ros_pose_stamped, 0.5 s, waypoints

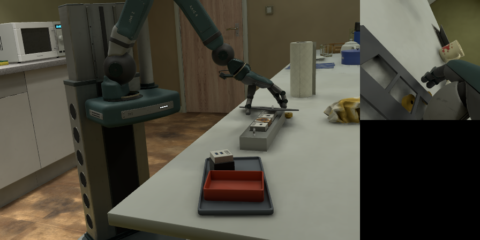R 391 368 31, 26 -3 -96, 43 90 9, 96, tips 15 -16 121, 21 109 122, 4 110 124. Base. Camera 1216 -565 318, -80 55 -24, 58 81 -8
pose: {position: {x: 0.3906, y: 0.3676, z: 0.0314}, orientation: {x: 0.227, y: 0.965, z: 0.017, w: 0.131}}
gripper: {position: 0.0960}
thumb: {thumb_x: 0.0151, thumb_y: -0.0163, thumb_z: 0.1210}
index: {index_x: 0.0212, index_y: 0.1095, index_z: 0.1222}
middle: {middle_x: 0.0044, middle_y: 0.1097, middle_z: 0.1239}
base: {forward: 0.0000, left: 0.0000, turn_left: 0.000}

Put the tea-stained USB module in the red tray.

pose: {position: {x: 0.4271, y: 0.3235, z: 0.0882}, orientation: {x: 0.298, y: 0.948, z: 0.000, w: 0.112}}
gripper: {position: 0.0777}
thumb: {thumb_x: 0.0151, thumb_y: -0.0036, thumb_z: 0.1242}
index: {index_x: 0.0210, index_y: 0.0919, index_z: 0.1253}
middle: {middle_x: 0.0045, middle_y: 0.0857, middle_z: 0.1251}
